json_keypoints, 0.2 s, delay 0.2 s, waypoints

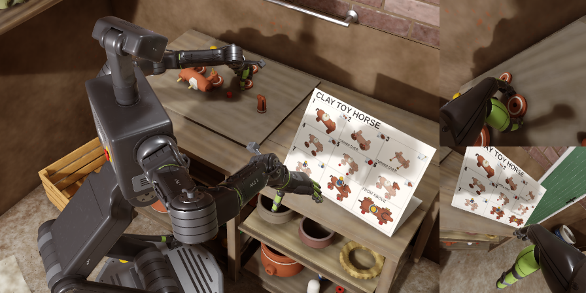R 354 -348 197, 0 0 -100, 100 0 0, 96, tips 15 -12 123, 21 106 124, 4 106 125, -13 107 122, -28 104 102. L 568 380 29, 0 0 -100, -68 -73 0, 49, tips 15 -16 124, 24 -80 125, 6 -79 125, -10 -40 62, -21 -40 56. Base. Camera -204 -1163 1359, 28 66 -70, 91 -41 -3
{"right": {"points": [354.5, -347.9, 316.6, 296.3, -347.7, 196.7, 412.3, -347.8, 196.5], "thumb": [15.0, -12.0, 123.1], "index": [21.1, 105.6, 124.2], "middle": [4.0, 106.3, 125.3], "ring": [-12.5, 106.7, 121.6], "little": [-28.1, 104.4, 102.2]}, "left": {"points": [568.1, 379.9, 148.7, 544.8, 355.2, 28.6, 591.4, 405.7, 28.8], "thumb": [14.6, -15.8, 124.2], "index": [23.6, -80.3, 125.2], "middle": [6.2, -78.9, 124.9], "ring": [-9.7, -40.1, 61.6], "little": [-20.9, -40.1, 55.9]}, "base": [0.0, 0.0, 0.000]}

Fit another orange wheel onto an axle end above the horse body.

{"right": {"points": [354.1, -347.6, 316.8, 296.0, -347.3, 196.8, 412.0, -347.4, 196.8]}, "left": {"points": [568.0, 379.4, 152.6, 549.5, 359.9, 32.5, 586.6, 400.0, 32.7], "thumb": [15.8, -32.5, 121.3], "index": [22.6, -69.7, 124.2], "middle": [5.6, -70.5, 123.1], "ring": [-9.7, -40.1, 58.2], "little": [-21.1, -40.9, 52.2]}, "base": [0.2, -0.5, 0.000]}
